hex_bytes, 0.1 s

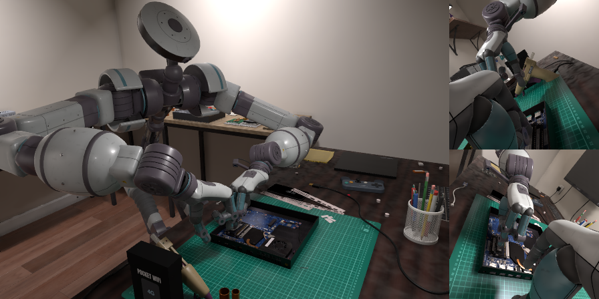R -30 437 695, 12 99 7, 81 -14 56, 30, tips 21 23 153, 22 93 154, 9 55 93. L 20 486 805, -19 88 -43, 35 47 81, 0, tips 29 -54 100, 26 -59 153, 8 -54 93. Base. Camera 1273, -1 31 95, 100 3 0

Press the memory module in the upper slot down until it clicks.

800800800800800800BEB800800800800800800800800800800812820800800800FFF800800800800800800800800800800800800
